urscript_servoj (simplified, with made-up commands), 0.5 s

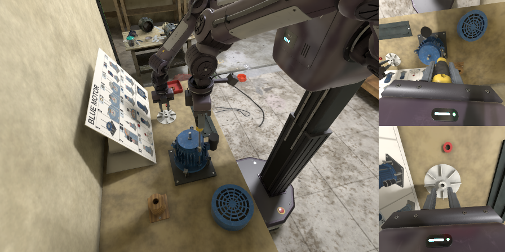R joints 75 36 -122 58 -48 9 30, 534 -337 65, 1 0 -100, -100 1 -1, 26. L joints 127 14 -129 107 -53 27 -13, 448 59 358, -1 0 -100, 20 98 0, 32. Torso joints 911. Base. Camera 577 473 821, -14 -65 -75, -97 25 -3
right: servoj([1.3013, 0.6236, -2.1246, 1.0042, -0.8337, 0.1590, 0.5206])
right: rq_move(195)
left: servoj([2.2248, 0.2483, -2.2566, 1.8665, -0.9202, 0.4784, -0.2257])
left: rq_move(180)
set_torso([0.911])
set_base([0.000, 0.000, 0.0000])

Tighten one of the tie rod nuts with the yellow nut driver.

right: servoj([1.3000, 0.6215, -2.1248, 1.0014, -0.8333, 0.1604, 0.5202])
left: servoj([2.2174, 0.2550, -2.2558, 1.8730, -0.9303, 0.4592, -0.8324])
left: rq_move(255)
